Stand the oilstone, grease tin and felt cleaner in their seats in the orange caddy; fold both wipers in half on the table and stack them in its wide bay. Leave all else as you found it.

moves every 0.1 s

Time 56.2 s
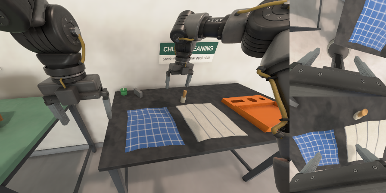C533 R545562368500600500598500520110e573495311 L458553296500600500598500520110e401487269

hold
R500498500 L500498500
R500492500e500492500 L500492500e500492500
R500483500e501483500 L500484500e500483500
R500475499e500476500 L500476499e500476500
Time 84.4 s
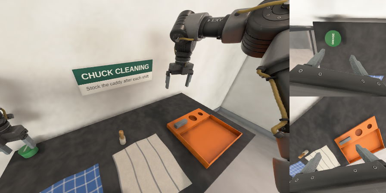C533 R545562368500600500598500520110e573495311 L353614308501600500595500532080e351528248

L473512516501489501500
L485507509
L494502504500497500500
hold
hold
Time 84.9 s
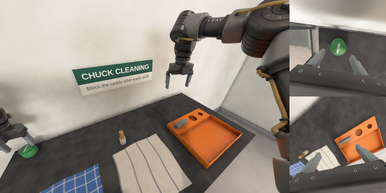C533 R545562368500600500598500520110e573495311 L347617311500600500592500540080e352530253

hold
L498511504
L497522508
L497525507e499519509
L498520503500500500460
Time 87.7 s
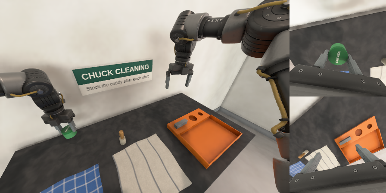C533 R545562367500600500598500520110e573495311 L399608331500600500600500509056e371523276

L551497525500510500500
L550499526500510500500e540497530
L550499528501510500500e543497529
L549500527501509500500e544499527
L550499527500509499500e546501525
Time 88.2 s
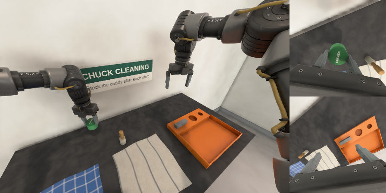C533 R545562367500600500598500520110e573495311 L424608344500600500600500492056e392522291

L550499527500510499500e550502524
L549499527501510500500
L548500526501509500500
L547500525501509500500
L541499523500508500500
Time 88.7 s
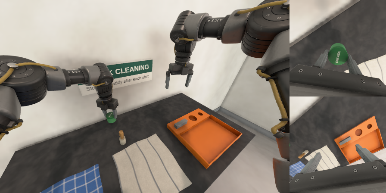C533 R545562367500600500598500520110e573495311 L448608357500600500597500476056e418525302

L534499519500507500500
L520499511
hold
L500499500501500500500
hold
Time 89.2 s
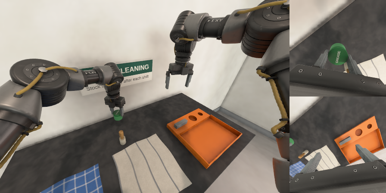C533 R545562368500600500598500520110e573495311 L456608361500600500596500471056e431527304

hold
B498500497
B492500486
B483500470
R502498497 B475501452
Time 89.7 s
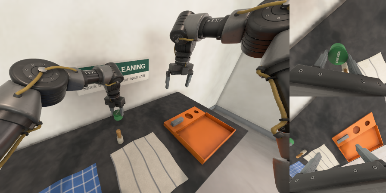C533 R545562367500600500598500520110e572495313 L456609361500600500596499471056e430527303

R505498495 L504497497 B468502438
B462503428
B459503425
B458503424
R498498499 L498499499 B460503427
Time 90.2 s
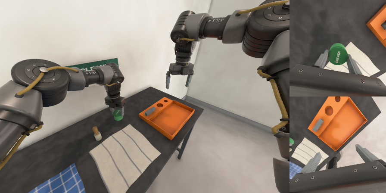C533 R545562367500600500598500520110e570495315 L456608361500600500596500471056e428527304

B463503433
B468502443
R499501501 B476502458
L497500501 B485501474
R495501502 B495501489
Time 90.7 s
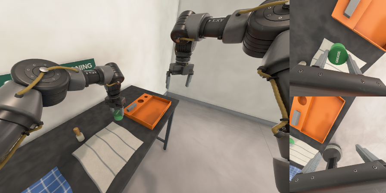C532 R545562368499600500598501520110e572496313 L455608361499600500596501471056e430527305

R495501502 L495501502 B507501495
B520501490
L499502502 B533500480
L502502502 B545500472
B554499466
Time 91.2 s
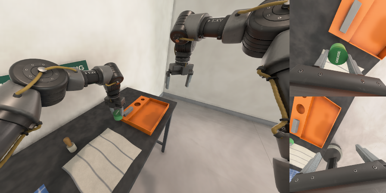C533 R545562368500600500598500520110e573496310 L456608361500600500596500471056e430527302

B561499463
R500499500 L500500501 B565498460
B565498461
B561498463
B557499467
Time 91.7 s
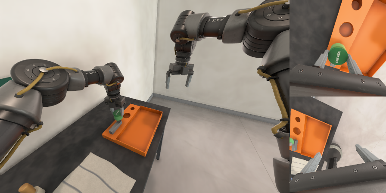C533 R545562367500600500598500520110e573495309 L456608361500600500596500471056e431527300

B548499471
R499499498 B537499476
B524500484
R500498496 L500497496
hold
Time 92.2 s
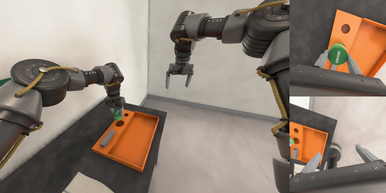C533 R545563367500600500598500520110e573495310 L455609361500600500596500471056e431527303

hold
R499498498
hold
hold
hold
